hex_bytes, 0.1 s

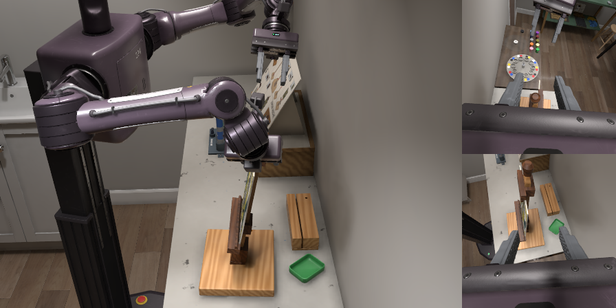R 37 654 970, 14 73 67, 98 -3 -17, 60. L 75 561 1177, -13 58 -80, -99 -14 6, 46. Base. Camera 1161, -2 55 84, 100 4 0

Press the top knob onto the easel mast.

done
